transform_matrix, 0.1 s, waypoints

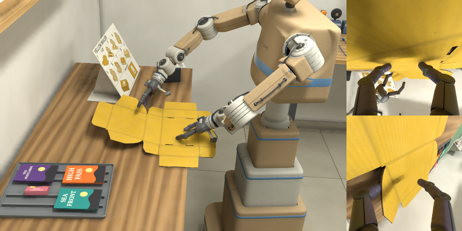R 594 -129 61, 53 60 -60, 4 68 73, 64, tips 0 -42 146, 0 38 146. L 409 21 15, 71 -41 -58, 50 87 0, 60, tips 0 40 146, 0 -37 146. Base. Camera 596 1700 1048, -7 -87 -49, -100 7 3
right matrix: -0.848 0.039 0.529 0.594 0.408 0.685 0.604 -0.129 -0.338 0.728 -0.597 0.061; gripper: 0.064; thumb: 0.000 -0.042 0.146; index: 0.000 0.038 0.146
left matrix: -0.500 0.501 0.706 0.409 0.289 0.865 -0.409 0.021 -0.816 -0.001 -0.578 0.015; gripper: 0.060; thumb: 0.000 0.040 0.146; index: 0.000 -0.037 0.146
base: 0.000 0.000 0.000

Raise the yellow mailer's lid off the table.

right matrix: -0.814 -0.252 0.523 0.581 0.188 0.737 0.649 -0.113 -0.549 0.627 -0.553 0.077; gripper: 0.049; thumb: 0.000 -0.034 0.146; index: 0.000 0.038 0.147
left matrix: -0.506 0.512 0.693 0.406 0.304 0.859 -0.412 0.022 -0.807 0.002 -0.591 0.007; gripper: 0.059; thumb: 0.000 0.036 0.146; index: 0.000 -0.039 0.147
